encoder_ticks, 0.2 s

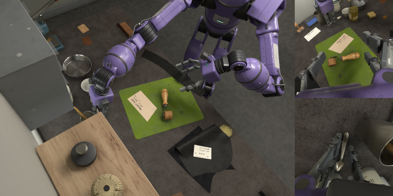R joints 96 42 -19 28 35 -90 -52, 807 -384 29, 13 -12 -98, 72 -67 18, 23. L joints 77 43 -20 115 -105 78 0, 586 -62 209, 29 -74 -61, -93 -37 0, 100. Torso joints 421. Camera 1301 -9 1148, -50 -14 -85, -39 92 8
3142,2526,1837,2363,2446,1029,1458,23,2921,2536,1821,3357,848,2940,2043,100,421

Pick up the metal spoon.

3140,2524,1837,2360,2446,1034,1457,23,2921,2536,1821,3357,849,2940,2043,100,421
